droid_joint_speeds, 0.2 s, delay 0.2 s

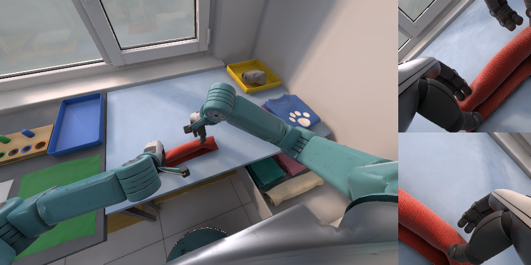R joints 51 30 -45 123 33 -104 55, 478 -127 761, -23 4 -97, 97 6 -22, 32, tips 15 24 124, 21 70 125, 4 71 125. L joints 64 22 -81 126 13 -102 85, 442 22 740, 5 -5 -100, -100 4 -5, 32, tips 15 -23 124, 21 -70 125, 4 -70 126. Torso joints 164. Base. Head -20 54. Camera 202 -25 1205, 55 -20 -81, -34 -94 0

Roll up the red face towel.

[0.00, 0.00, 0.00, -0.02, 0.00, 0.02, -0.01, 0.67, 0.000, 0.000, 0.000, 0.000, 0.000, 0.000, 0.000, 0.000, 0.000, 0.00, 0.00, 0.00, 0.00, 0.00, 0.00, 0.00, 0.67, 0.000, 0.000, 0.000, 0.000, 0.000, 0.000, 0.000, 0.001, -0.007, 0.000, 0.000, 0.000, 0.00, 0.00, 0.00]
